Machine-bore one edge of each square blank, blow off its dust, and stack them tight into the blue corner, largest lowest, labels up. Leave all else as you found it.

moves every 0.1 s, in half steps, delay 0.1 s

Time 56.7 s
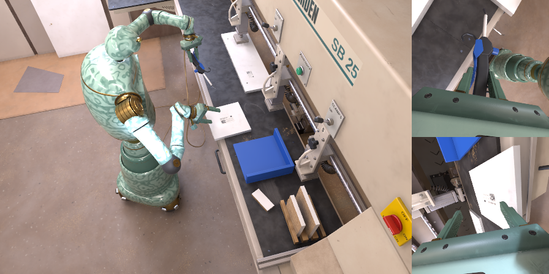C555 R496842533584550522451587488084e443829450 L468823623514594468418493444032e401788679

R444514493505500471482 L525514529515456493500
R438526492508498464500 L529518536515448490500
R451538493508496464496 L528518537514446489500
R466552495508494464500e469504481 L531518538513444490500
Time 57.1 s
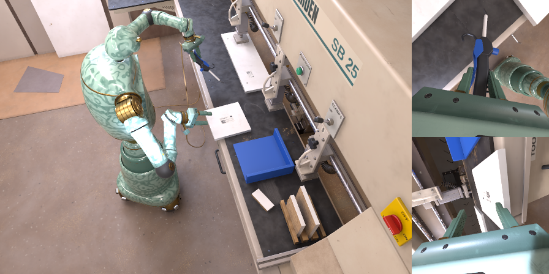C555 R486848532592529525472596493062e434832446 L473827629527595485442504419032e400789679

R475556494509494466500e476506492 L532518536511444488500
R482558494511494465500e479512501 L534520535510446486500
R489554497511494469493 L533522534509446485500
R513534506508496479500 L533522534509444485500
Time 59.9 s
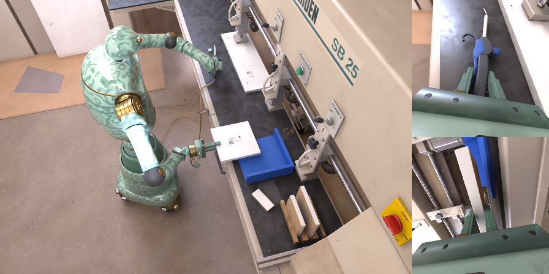C555 R503852488597502525498600501018e429805422 L497860650506571570600499491032e432807648

R523490405 L497500499500500500540
R522492411500504496500 L497500499500500500539
R513494442
R503494479
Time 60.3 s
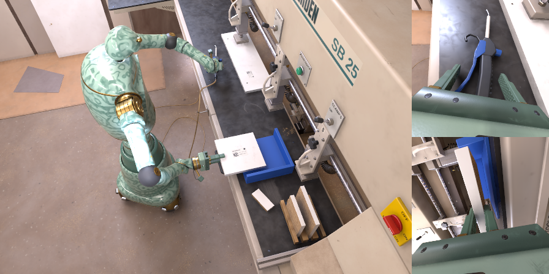C555 R507851471597502524498600500018e426796418 L497861649506571570600500491085e432807648

R499494498501500494500
hold
L500498500
hold
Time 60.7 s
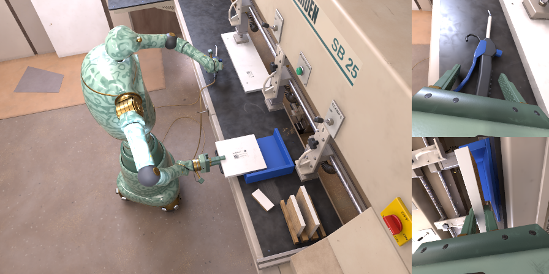C555 R508851471597501524498600500018e426796418 L497861649506571570600500491085e432807648

R499494503501500494500
hold
R498496501
hold
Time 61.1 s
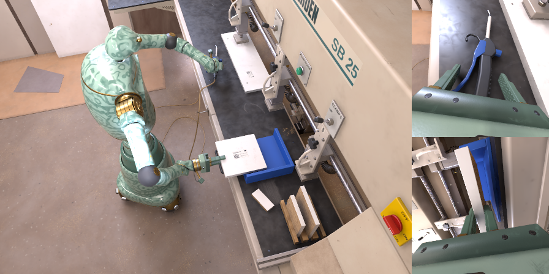C555 R508851471597501524499600501018e426796418 L497861649506571570600500491085e432807647

hold
hold
hold
hold
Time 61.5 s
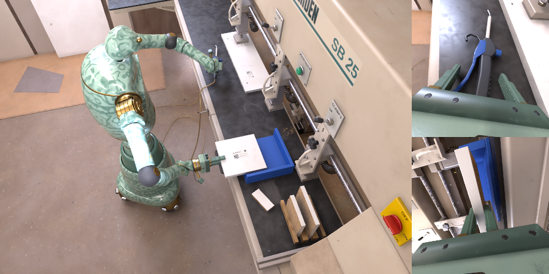C555 R507851471597501524499600501018e426796418 L497860649506571570600500491085e432807647

hold
hold
R521512499 L498500501
R541530498 L498496501
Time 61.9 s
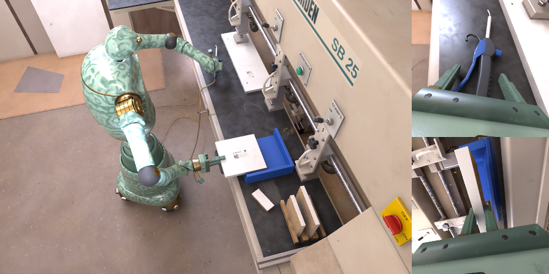C555 R508851471597501524499600501018e426796418 L497860649506571570600500491085e432807647

R542536495 L498474497
R527532495 L496448490497500499500
R511516498 L487438482491504501500
R502504499500500500512 L477438474485510502500e491464534
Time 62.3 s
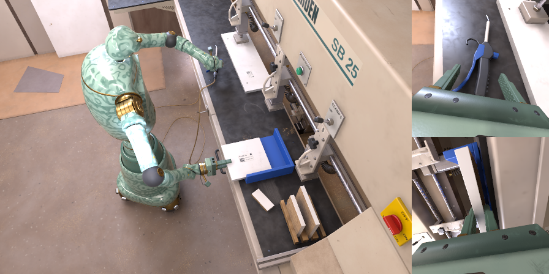C555 R516859470597501524499600501018e429803421 L497854648507572569600499491085e432806649

L471440469479516504500
L469444465476518503500
L478466476483512503500
L492488491
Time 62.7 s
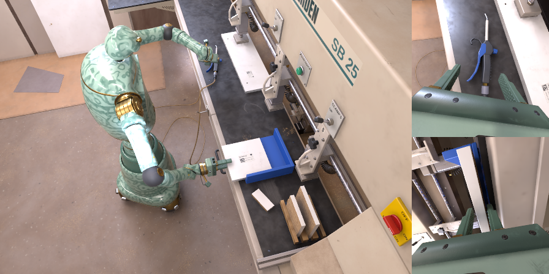C555 R516859470597501524499600501030e429804422 L491842642513581557598499479085e429798657

L499498498
hold
R493498500
R464498492
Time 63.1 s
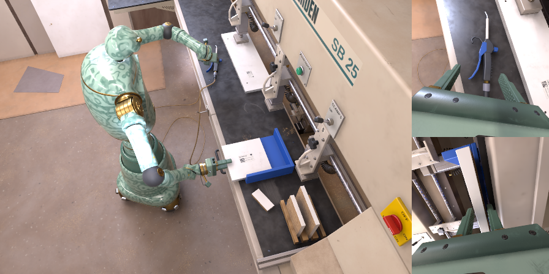C555 R516859470597501524499600501030e429804422 L491842641512582556598500479085e429797658

R439496486494500499509
R447496491472496496500
R470494497449492494509
R489496502434490492500
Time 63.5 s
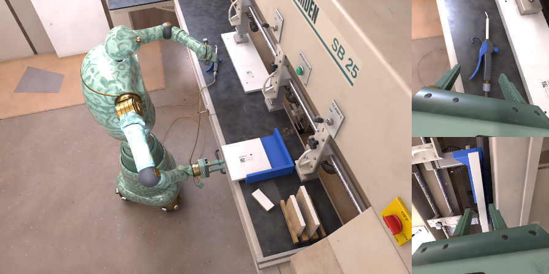C555 R506858468597503525501599487048e426800419 L490841641512582556598500479085e429797658

R495496503428490491509
R495494503428490491500
R495494503429490492509
R495494503426490492500
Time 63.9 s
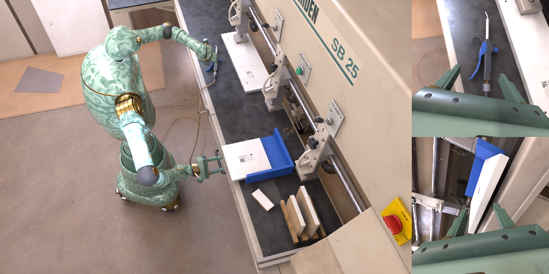C555 R505858469595511529509580441066e425795417 L491842641512582556598500479085e429797658

R497494502426492492509 L500500500
R497494502426490492500
R496492500426490492509
R496492500426490492500
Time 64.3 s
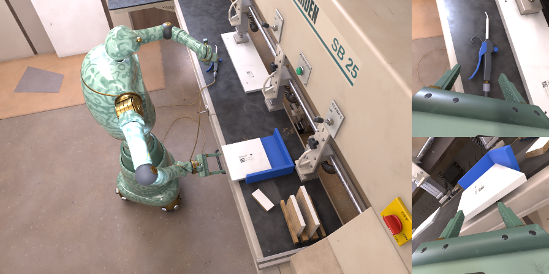C555 R504856469594522527519532407084e425789416 L491842641512582556598500479085e429797658

R496494500434490492500
R498496501456494494500
hold
R498498501
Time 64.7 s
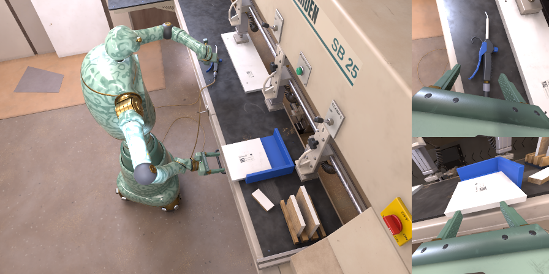C555 R503856469594526523524501403084e424787416 L491842641512582556598500479085e429797658

hold
R503502501501500502500
R522510505499500506500
R541516510498500508500
R553512509
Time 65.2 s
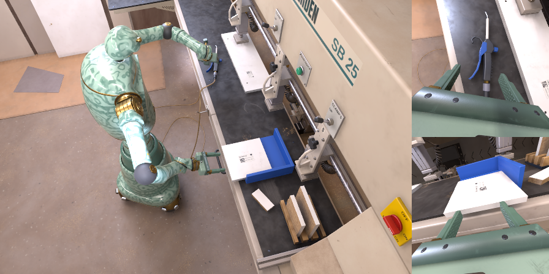C555 R505856470593528523524501403084e425788416 L491842641512582556598500479085e429797658

R557504504500498504500e524514511
R558500502
R558498502499498503500
R556500503498498504500
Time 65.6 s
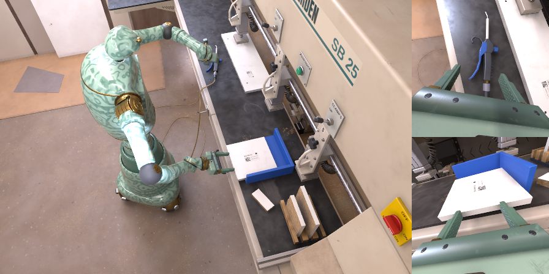C555 R517858471592531524525501403084e429792418 L491842641512582556598500479085e429797658

R555498501
R545498500
R533498500
R517500501
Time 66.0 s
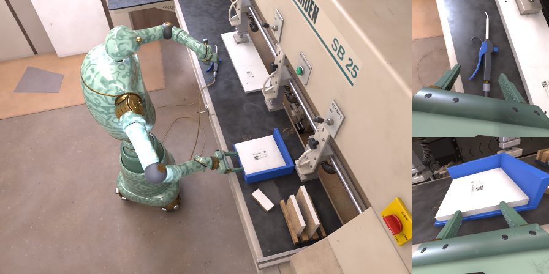C555 R528858472591533525526501403084e434796421 L491842641512582556598500479085e429797658

hold
hold
R506500501501498502500
hold
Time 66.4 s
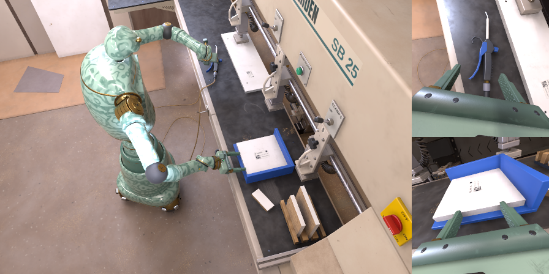C555 R529858471592533523525500403084e434796421 L490842641513582556598500479085e429797658

R505500504
R501502506
R483500515501504502500
R465496524501512502504
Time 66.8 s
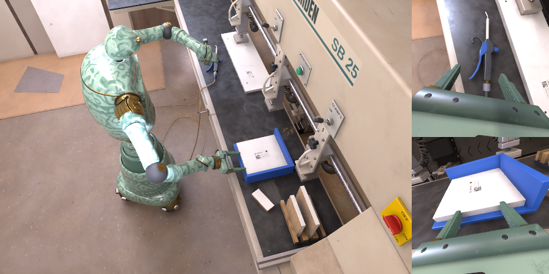C555 R529858472591533523524501403084e434796421 L490842641512582556598500479085e429797658

R462494531500524504500
R470496535501532506505
R476500541500536507500
R479502542500538507503
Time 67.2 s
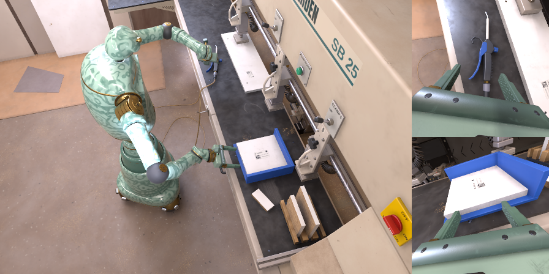C555 R523857477593536510509502400091e436799423 L490842641512582556598500479085e429797658

R479500542500540507500
R478498540500538507500
R491498539500534507500
R511500533499528506500
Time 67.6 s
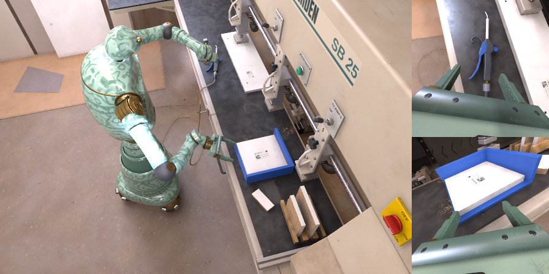C555 R518857487589542482479501402094e443814435 L491842641512582556598500479085e429797658

R543502523499516503500
R565504514500506500503
R557500500e526492519
R534498490
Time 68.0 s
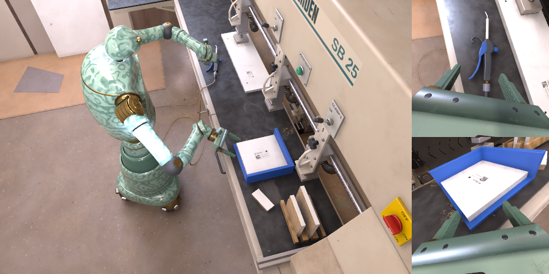C555 R528858491586543472469500405097e449818443 L491842641512582556598500479085e429797658

R519498486
R515500486
R510500489
hold
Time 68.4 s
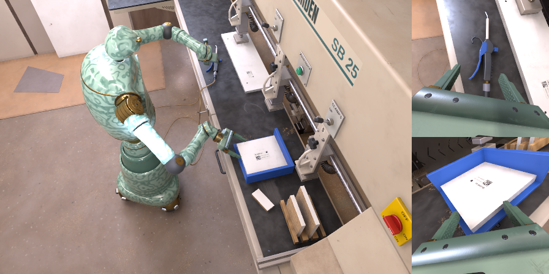C555 R532858489586543473469501405098e450816443 L490842641512582556598500479085e429797658

hold
hold
R482488513
R467474526501498502500
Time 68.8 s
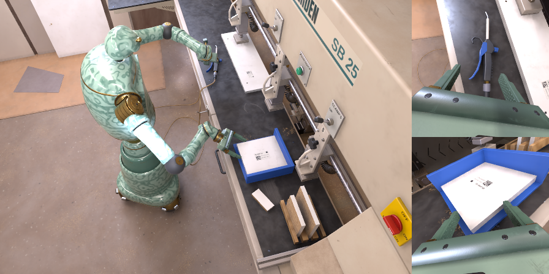C555 R532858489586543473469500405097e450816443 L490842641512582556598500479085e429797658

R475462516513494509500
R496452490524492516495
R513444475530494521500
R516442473534496524490
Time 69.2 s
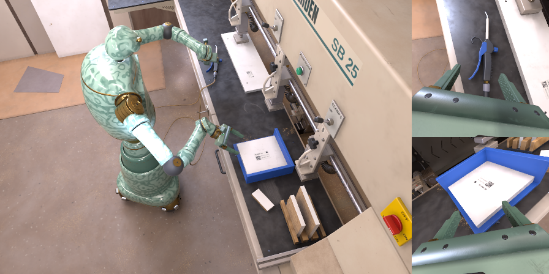C555 R529848490582554483473511404092e448809436 L491842641512582556598500479085e429797658

R514438477536502527500
R509434480536508527489
R505430485536514527500
R501428487537520529489
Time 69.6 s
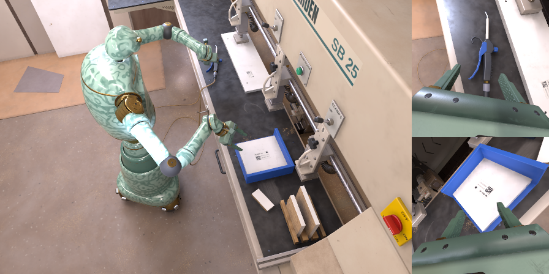C555 R531834486570572496465529411071e448798431 L491842641512582556598500479085e429797658

R496426493536526532500
R492426498534530531495
R486424504534534531500
R481424507531538530500
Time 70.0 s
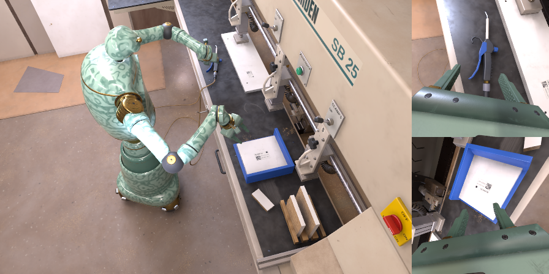C555 R530821485555584502444538427055e451793432 L491842641512582556598500479085e429797658

R479424511530544529500
R477428512530550529500
R475434516527554528500
R475438516526554526500
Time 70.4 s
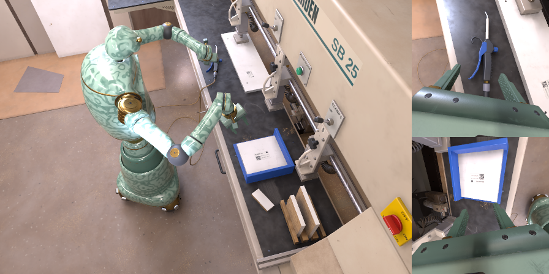C555 R525804487535593506414535464055e459782437 L491842641512582556598500479085e429797658

R483462511517536515500
R492486503506514506500
hold
hold
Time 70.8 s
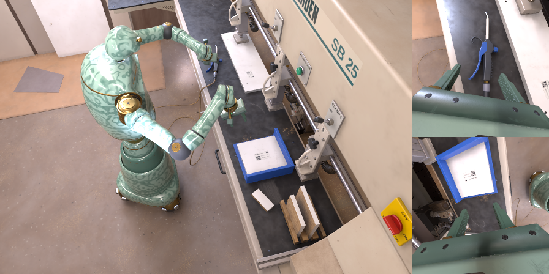C555 R523799488530595508407531481055e460778438 L491842641512582556598500479085e429797658

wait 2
B500498500
B502492500
B504483500
B506474500
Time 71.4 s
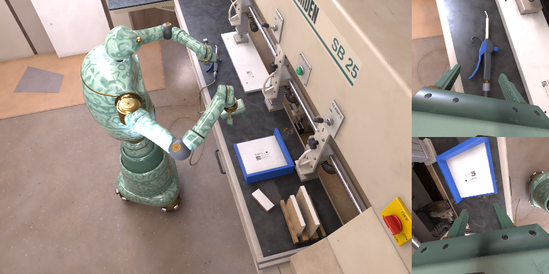C555 R524798487530595507407531480055e461778435 L491842640512582556598499479085e430797655

B508465500
B510458500
B512451500
B514444500
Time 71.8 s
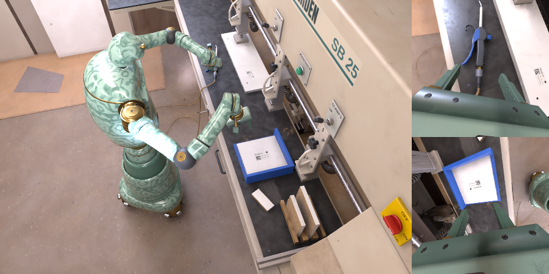C555 R531799473530595507407531481055e469778420 L498842625512582556598500479085e438797639

B515439501
B515436500
B516433500
B517431500
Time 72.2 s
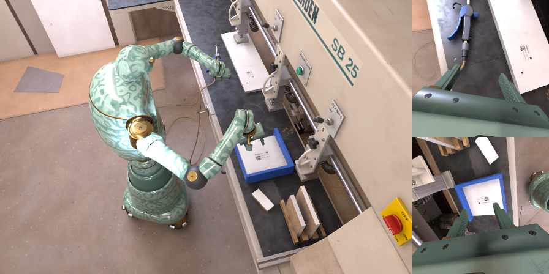C555 R543799449530595508407531481055e482778395 L511842602512582556598500479085e450797615

B517431501
B516433500
B515435500
B514438500
